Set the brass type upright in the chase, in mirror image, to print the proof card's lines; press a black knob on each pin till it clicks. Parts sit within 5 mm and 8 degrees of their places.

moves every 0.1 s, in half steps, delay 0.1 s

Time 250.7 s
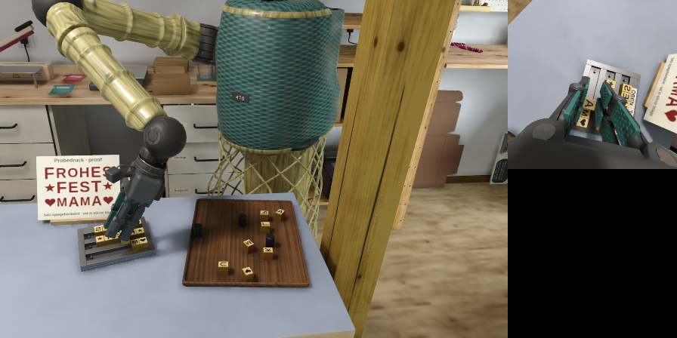C528 R432632428454587481462500592021e382531516

R500520500e498518495
R502524501
R504522502
R504518502
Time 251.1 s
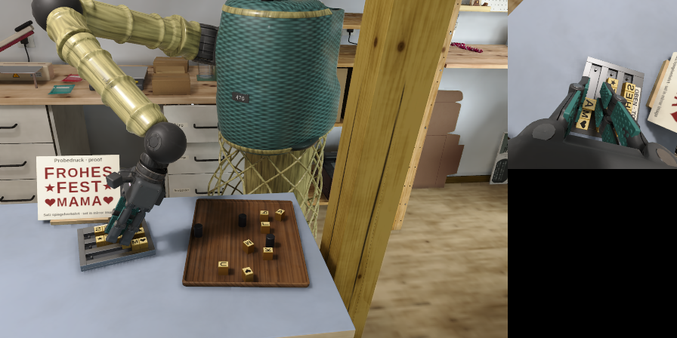C528 R432637428454587481462500592021e383534515

R504514502
R502510501
R502506501
R502504501
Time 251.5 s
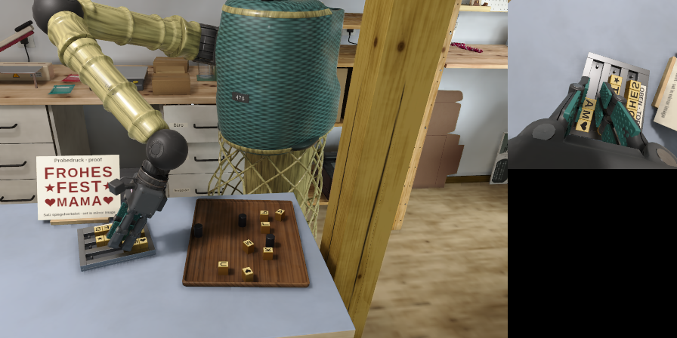C528 R432640428454587481462500592021e383535514

hold
hold
R502500501500500500510
R502500501500500500505
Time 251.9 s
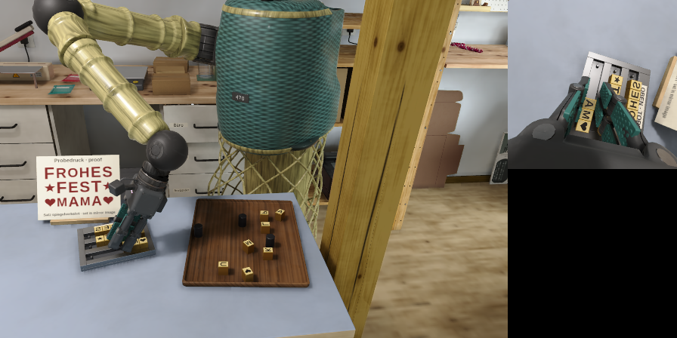C528 R432640428454587481462500592022e383535514

hold
R500500500
R500492500
R500478500500502500500e498492505
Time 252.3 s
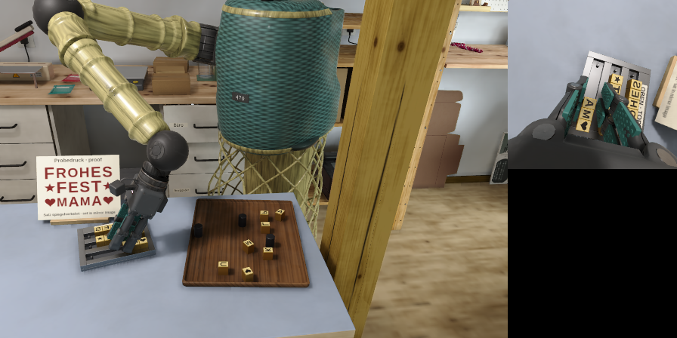C528 R432640428454587481462500592026e383534514

R511466500500518500500e511490494
R531462505500546500500e539492471
R550466505500568500504e556498457
R563474506502576501500e566508450
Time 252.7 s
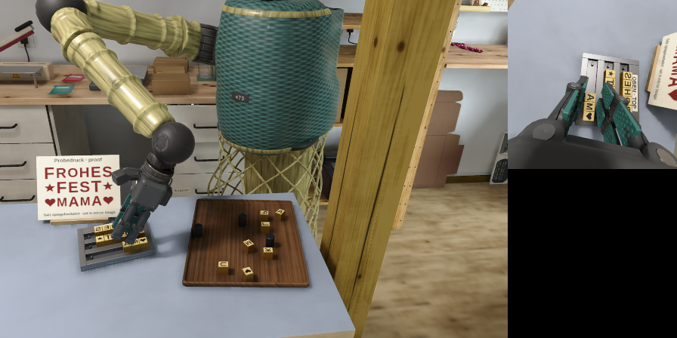C528 R438632429451587495491501600027e390533509

R567480507502576501500e566516450
R568486510502576501500e559520456
R570488509500576500500e552522462
R570492509500576500500e556506466
